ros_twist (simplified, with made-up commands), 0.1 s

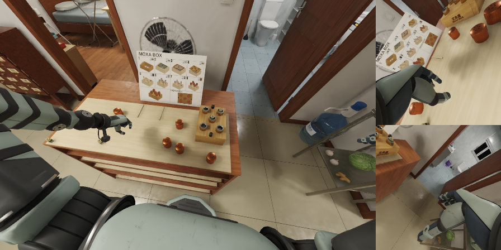R 344 -459 288, 1 -1 -100, 100 -4 1, 81, tips 13 -10 103, 18 89 104, 3 90 105, -11 90 102. L 402 376 95, 1 1 -100, -92 39 -1, 16, tips 12 -19 105, 12 -59 105, 5 -36 62, -8 -34 55. Base. Head 11 54. Camera 124 15 614, 57 11 -81, 19 -98 0

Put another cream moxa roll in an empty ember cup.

right_twist: {linear: {x: 0.004, y: -0.003, z: -0.002}, angular: {x: 0.00, y: 0.00, z: 0.00}}
right_gripper: {position: 0.081}
right_thumb: {thumb_x: 0.000, thumb_y: 0.000, thumb_z: 0.000}
right_index: {index_x: 0.000, index_y: 0.000, index_z: 0.000}
right_middle: {middle_x: 0.000, middle_y: 0.000, middle_z: 0.000}
right_ring: {ring_x: 0.000, ring_y: 0.000, ring_z: 0.000}
left_twist: {linear: {x: -0.084, y: 0.218, z: -0.028}, angular: {x: 0.00, y: 0.00, z: 0.00}}
left_gripper: {position: 0.016}
left_thumb: {thumb_x: 0.000, thumb_y: 0.000, thumb_z: 0.000}
left_index: {index_x: 0.000, index_y: 0.000, index_z: 0.000}
left_middle: {middle_x: 0.000, middle_y: 0.000, middle_z: 0.000}
left_ring: {ring_x: 0.000, ring_y: 0.000, ring_z: 0.000}
cmd_vel: {linear: {x: 0.000, y: 0.000}, angular: {z: 0.00}}
head: {pan: 0.00, tilt: 0.00}
